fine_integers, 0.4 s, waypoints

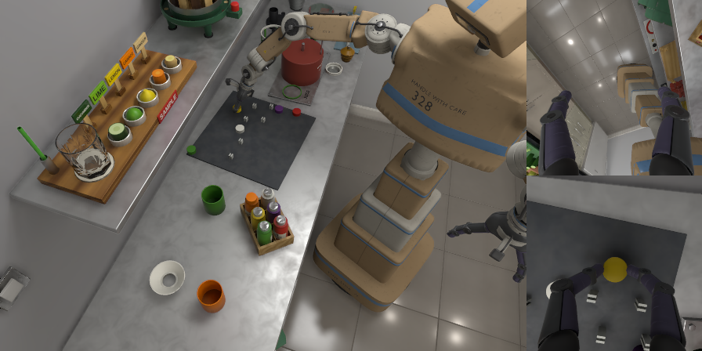R 227 -766 46, 16 -31 -94, -89 -45 0, 31, tips 0 -23 145, 0 25 146. L 454 279 488, 0 0 -100, 0 -100 0, 126, tips 0 75 146, 0 -74 147. Base. Camera 1007 155 1260, -40 -39 -83, -69 73 -1
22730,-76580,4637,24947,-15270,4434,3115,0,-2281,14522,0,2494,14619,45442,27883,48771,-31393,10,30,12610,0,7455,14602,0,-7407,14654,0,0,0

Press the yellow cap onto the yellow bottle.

30767,-65892,9180,27584,-11070,4794,1617,0,163,13467,0,-1189,12937,45433,27896,48768,-31402,13,26,12610,0,7455,14602,0,-7407,14654,1,4,0
